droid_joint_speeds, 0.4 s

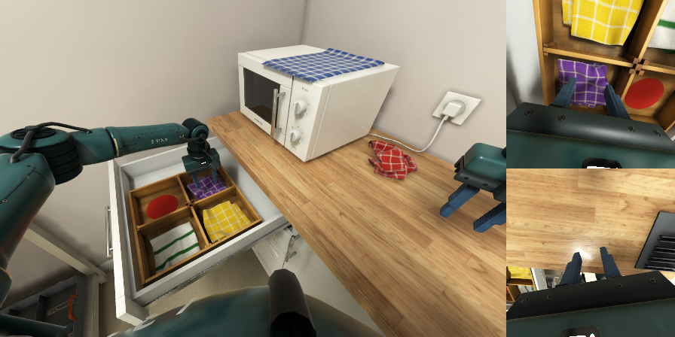R joints 135 75 -121 124 -74 95 -103, 346 -323 303, 0 0 -100, -52 -86 0, 35. L joints 82 36 -100 72 -92 75 73, 554 245 93, 0 1 -100, -59 81 1, 53. Torso joints 407. Base. Head 8 42. Camera 112 12 581, 73 10 -67, 14 -99 0

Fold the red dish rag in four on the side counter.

[0.00, 0.00, 0.00, 0.00, 0.00, 0.00, 0.00, 0.68, 0.21, 0.18, 0.08, 0.16, 0.08, 0.24, -0.24, 0.53, 0.000, 0.000, 0.000, 0.000, 0.00, 0.00]
